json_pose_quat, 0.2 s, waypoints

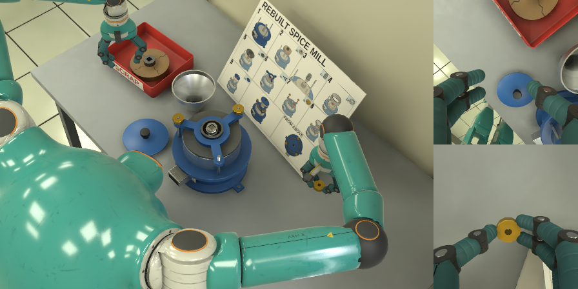R 495 -281 87, 0 0 -100, 8 100 0, 21, tips 0 -18 145, 12 20 146, -12 20 146. L 440 318 203, 0 1 -100, 66 -76 0, 49, tips 0 34 145, 12 -32 147, -12 -32 146. Base. Camera -293 -529 1382, 46 34 -82, 60 -80 1
{"right": {"position": [0.495, -0.281, 0.087], "rotation": [0.000, -0.039, -0.999, 0.000], "gripper": 0.021, "thumb": [0.000, -0.018, 0.145], "index": [0.012, 0.020, 0.146], "middle": [-0.012, 0.020, 0.146]}, "left": {"position": [0.440, 0.318, 0.203], "rotation": [0.002, -0.937, -0.350, -0.003], "gripper": 0.049, "thumb": [0.000, 0.034, 0.145], "index": [0.012, -0.032, 0.147], "middle": [-0.012, -0.032, 0.146]}, "base": [0.000, 0.000, 0.000]}

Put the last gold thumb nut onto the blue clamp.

{"right": {"position": [0.475, -0.246, 0.114], "rotation": [0.003, 0.189, -0.982, 0.000], "gripper": 0.006, "thumb": [0.000, -0.006, 0.141], "index": [0.012, 0.010, 0.143], "middle": [-0.012, 0.011, 0.144]}, "left": {"index": [0.012, -0.032, 0.146]}}
